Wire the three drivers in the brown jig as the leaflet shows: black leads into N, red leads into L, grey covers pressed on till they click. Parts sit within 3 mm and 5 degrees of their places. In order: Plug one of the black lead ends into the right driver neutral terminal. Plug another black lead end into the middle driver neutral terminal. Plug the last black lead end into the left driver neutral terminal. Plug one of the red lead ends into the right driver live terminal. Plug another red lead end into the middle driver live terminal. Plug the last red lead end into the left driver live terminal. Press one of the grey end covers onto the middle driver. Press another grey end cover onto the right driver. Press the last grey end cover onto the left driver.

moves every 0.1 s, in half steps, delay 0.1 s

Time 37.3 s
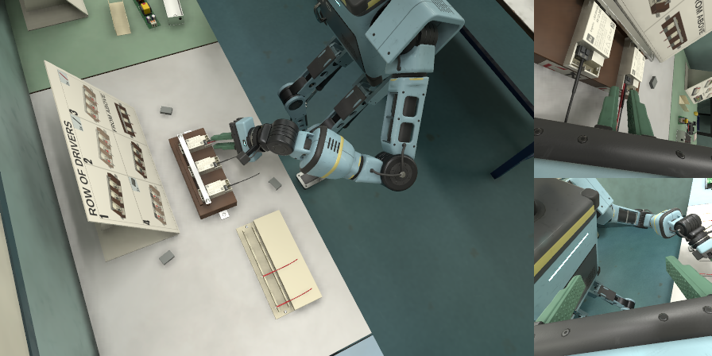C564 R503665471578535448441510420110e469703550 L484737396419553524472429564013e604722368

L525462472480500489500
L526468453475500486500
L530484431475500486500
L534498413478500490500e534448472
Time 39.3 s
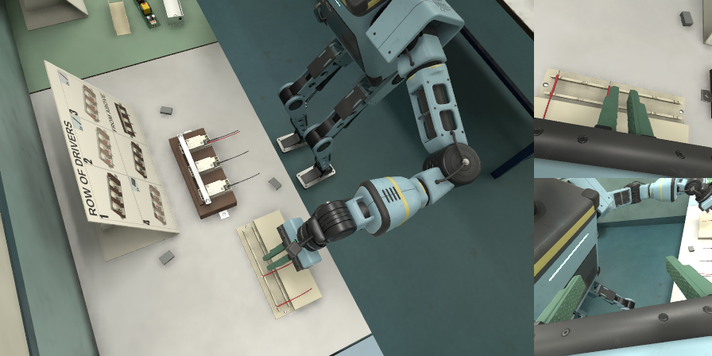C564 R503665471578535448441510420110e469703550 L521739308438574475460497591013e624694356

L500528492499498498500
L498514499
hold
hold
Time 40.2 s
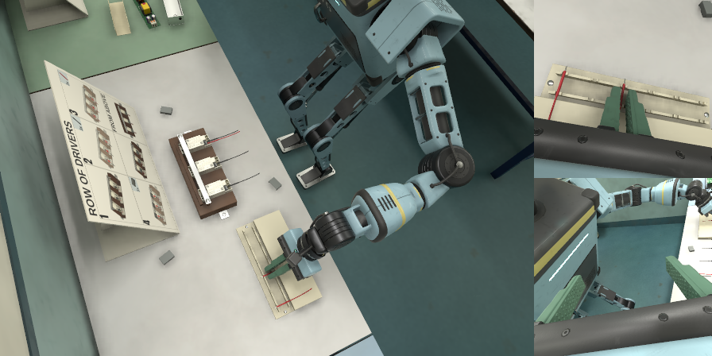C564 R503665471578535448441510420110e469703550 L521745306439575474459498591008e623696356

hold
L498500501498500501491
hold
hold
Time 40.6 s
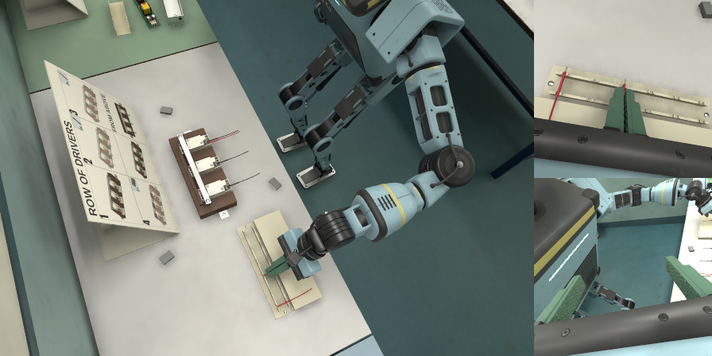C564 R503665471578535448441510420110e469703550 L521745306439574473459499591001e623696356

hold
L500492500
L501480502
L499460504502500501500
L495444512504500501500
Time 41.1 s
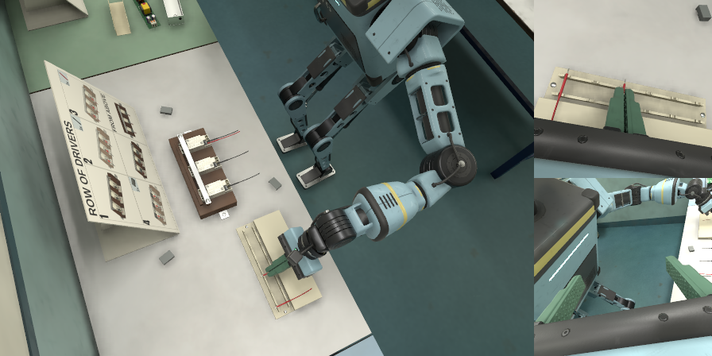C564 R503665471578535448441510420110e469703550 L521741307438574474459498591001e624694356

L486442539512500505500
L477452571519500509500
L472472591526502509500e510484499
L469488596528502511500
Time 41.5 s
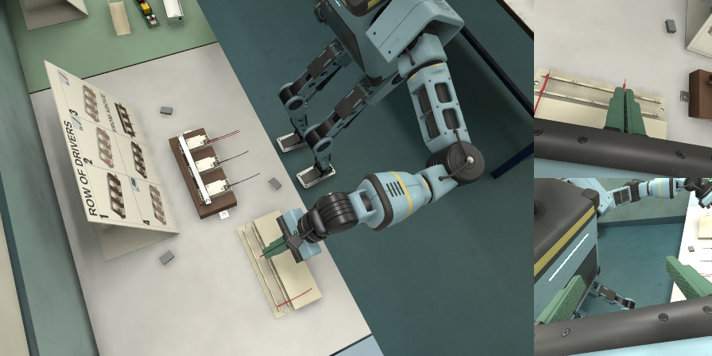C564 R503665471578535448441510420110e469703550 L518731318435574482459487590001e626690356

L468498599529500513500
L468502599529500513500
L468502601529502513500
L468500601529502513500
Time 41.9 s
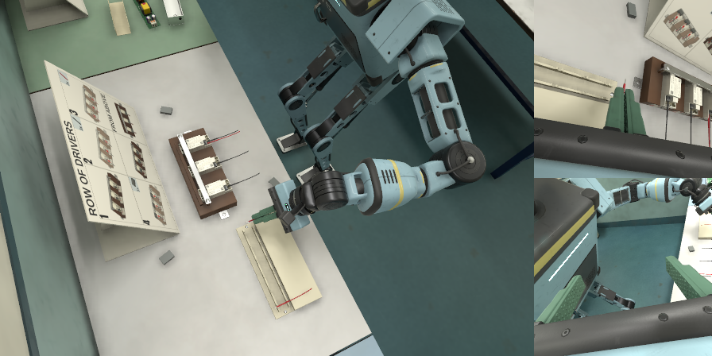C564 R503665471578535448441510420110e469703550 L511730339429570497462464585001e627690356

L470502600529500513500
L470502598529500513500
L470504598528502511500
L467504597526502511500
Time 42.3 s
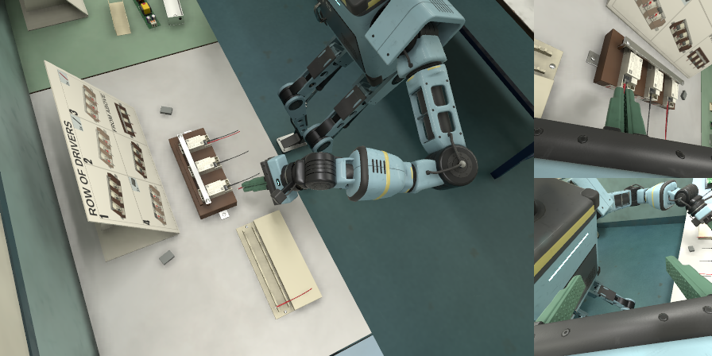C564 R503665471578535448441510420110e469703550 L504730361423562512466443575001e625696357

L469512588524502510500e480540510
L471522573519500509500
L476528548512500507500
L483532528507500502500
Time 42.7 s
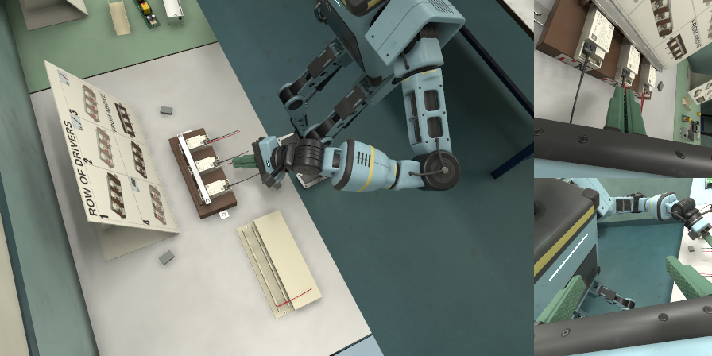C564 R503665471578535448441510420110e469703550 L498733379419554522471430565001e621705359

L489524512
L495512504
L498506501
hold
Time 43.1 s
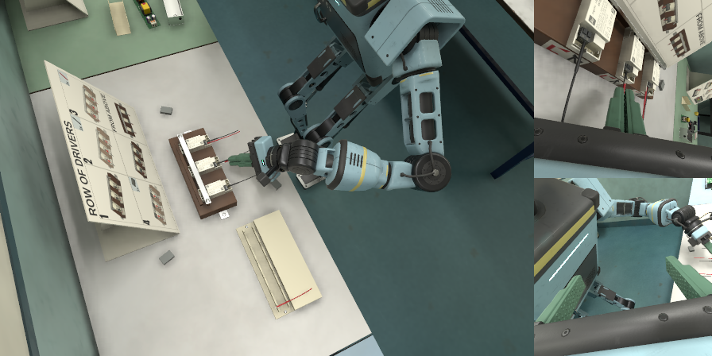C564 R503665471578535448441510420110e469703550 L496737381418553523472428564001e618710361

hold
hold
L490502494
L481504491502500501500
L483504492
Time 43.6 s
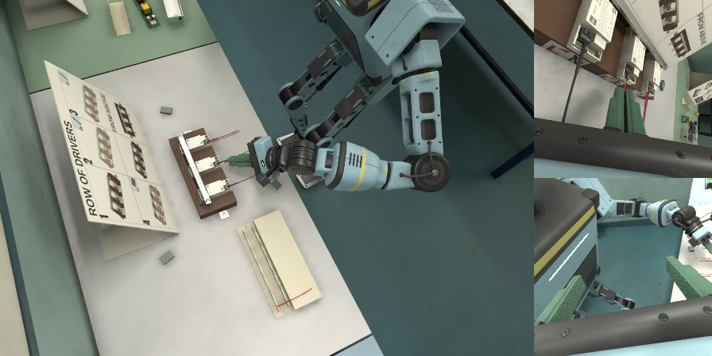C564 R503665471578535448441510420110e469703550 L495737381418553523472428564001e617711361

L491504496
L491502496
L486502494
L485502492
